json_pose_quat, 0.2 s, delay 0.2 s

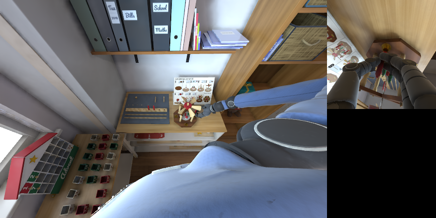R 555 -574 96, 49 26 -83, -74 63 -23, 0, tips 0 -14 176, 15 4 176, -15 14 178. Base. Head -23 53. Camera 122 -40 975, 55 -23 -80, -39 -92 -1
{"arm": {"position": [0.555, -0.574, 0.096], "rotation": [0.289, -0.431, 0.855, 0.009], "gripper": 0.000, "thumb": [0.000, -0.014, 0.176], "index": [0.015, 0.004, 0.176], "middle": [-0.015, 0.014, 0.178]}, "base": [0.000, 0.000, 0.000], "head": [-0.403, 0.926]}

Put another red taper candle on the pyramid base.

{"arm": {"position": [0.554, -0.575, 0.092], "rotation": [0.291, -0.432, 0.853, 0.004], "thumb": [0.000, -0.007, 0.174], "index": [0.015, 0.004, 0.175], "middle": [-0.015, 0.003, 0.174]}, "head": [-0.401, 0.925]}
